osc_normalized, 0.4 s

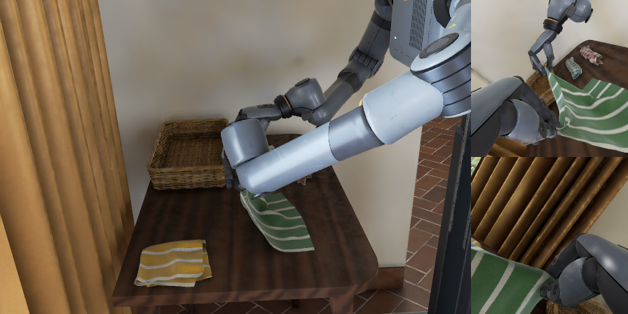R 508 -101 175, 47 9 -88, 88 4 47, 0, tips 15 40 124, 24 50 125, 6 53 126, -13 48 121. L 513 149 187, 8 -28 -96, -2 96 -28, 0, tips 15 -45 124, 24 -51 125, 6 -50 126, -13 -47 121. Base. Camera 538 1063 648, -1 -92 -40, -100 3 -4

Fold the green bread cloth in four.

[0.184, -0.013, -0.085, -0.036, 0.095, -0.028, 1.00, 0.000, 0.000, 0.000, 0.000, 0.000, 0.000, 0.000, 0.000, 0.000, 0.000, 0.000, 0.000, 0.138, -0.011, -0.090, 0.024, -0.017, 0.079, 1.00, 0.000, 0.000, 0.000, 0.000, 0.000, 0.000, 0.000, 0.000, 0.000, 0.000, 0.000, 0.000, 0.000, 0.000, 0.000]
